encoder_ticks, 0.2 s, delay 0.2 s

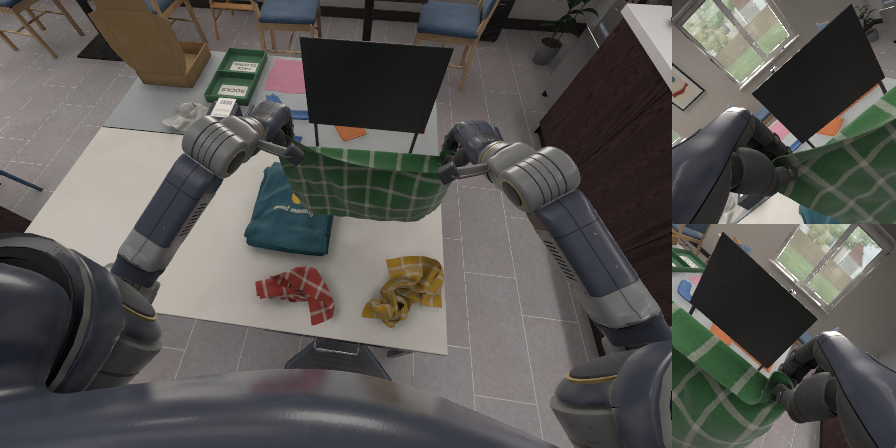R joints 63 49 -83 115 25 -61 32, 530 -176 1223, 33 8 -94, 92 19 34, 0, tips 15 46 121, 21 57 125, 4 57 124, -13 53 122, -28 55 109. L joints 60 38 -75 116 18 -67 26, 530 174 1223, 34 -5 -94, -93 13 -34, 0, tips 15 -39 125, 21 -51 126, 4 -48 126, -12 -47 122, -28 -49 109. Torso joints 839. Base. Head 8 62. Camera 98 2 1681, 46 7 -88, 14 -99 0
2770,2602,1104,3359,2330,1352,2411,0,15,46,121,21,57,125,4,57,124,-13,53,122,-28,55,109,2735,2479,1196,3368,2255,1283,2341,0,15,-39,125,21,-51,126,4,-48,126,-12,-47,122,-28,-49,109,839,0,0,2048,2140,2752

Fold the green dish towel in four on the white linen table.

2768,2602,1104,3359,2327,1350,2413,0,17,57,116,20,48,121,4,55,123,-13,53,122,-28,55,109,2739,2479,1195,3367,2258,1284,2338,0,18,-64,114,20,-38,120,5,-42,122,-12,-47,122,-28,-49,109,839,-5,53,2048,2140,2752
